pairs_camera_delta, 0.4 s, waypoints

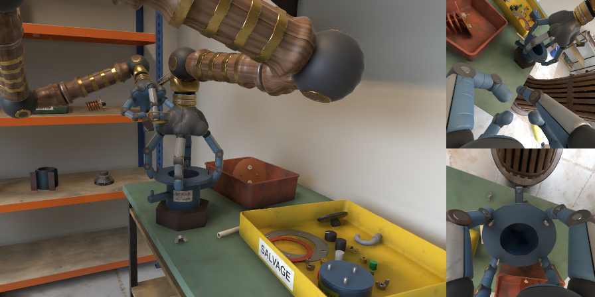R -105 66 924, -4 98 22, 1 -22 98, 144, tips 0 -85 179, 81 -2 179, 0 79 179, -83 -1 179. L -221 -81 1148, 33 79 -52, 32 -61 -73, 14, tips 0 0 178, 34 0 132, 0 -34 132, -34 0 132. Base. Camera 401, 4 -97 -22

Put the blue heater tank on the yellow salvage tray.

R: position x=+2 y=-31 z=-8 rotation rx=-0.1 ry=+0.5 rz=+0.2 grip=-15 thumb thumb_x=+0 thumb_y=+18 thumb_z=+0 index index_x=-32 index_y=+2 index_z=-3 middle middle_x=+0 middle_y=-32 middle_z=-3 ring ring_x=+34 ring_y=+1 ring_z=-3 | L: position x=+0 y=+0 z=+0 grip=-1 thumb thumb_x=+0 thumb_y=-1 thumb_z=+0 index index_x=+0 index_y=+0 index_z=+0 middle middle_x=+0 middle_y=+0 middle_z=+0 ring ring_x=+0 ring_y=+0 ring_z=+0 | base forward=+0 left=+0 turn_left=+0.0
